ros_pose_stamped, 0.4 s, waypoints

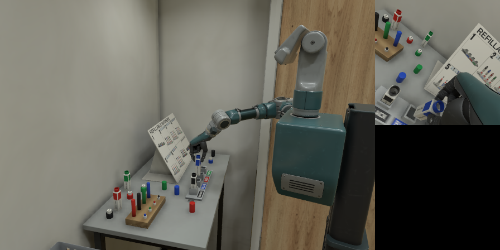R 504 -229 143, -2 0 -100, 97 24 -2, 11, tips 15 27 124, 15 61 126, 7 45 63, -10 42 56, -22 42 51. Base. Camera 1 799 617, 46 -85 -26, -88 -48 1
pose: {position: {x: 0.5044, y: -0.2291, z: 0.1427}, orientation: {x: -0.615, y: -0.789, z: 0.006, w: 0.007}}
gripper: {position: 0.0109}
thumb: {thumb_x: 0.0150, thumb_y: 0.0275, thumb_z: 0.1243}
index: {index_x: 0.0154, index_y: 0.0613, index_z: 0.1256}
middle: {middle_x: 0.0068, middle_y: 0.0455, middle_z: 0.0626}
ring: {ring_x: -0.0100, ring_y: 0.0421, ring_z: 0.0561}
little: {little_x: -0.0218, little_y: 0.0418, little_z: 0.0508}
base: {forward: 0.0000, left: 0.0000, turn_left: 0.000}

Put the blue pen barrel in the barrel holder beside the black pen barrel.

pose: {position: {x: 0.5007, y: -0.2189, z: 0.1340}, orientation: {x: -0.612, y: -0.791, z: 0.007, w: 0.008}}
gripper: {position: 0.0000}
thumb: {thumb_x: 0.0160, thumb_y: 0.0408, thumb_z: 0.1212}
index: {index_x: 0.0172, index_y: 0.0490, index_z: 0.1215}
middle: {middle_x: 0.0067, middle_y: 0.0447, middle_z: 0.0634}
ring: {ring_x: -0.0101, ring_y: 0.0423, ring_z: 0.0559}
little: {little_x: -0.0214, little_y: 0.0417, little_z: 0.0511}
base: {forward: 0.0000, left: -0.0001, turn_left: 0.000}
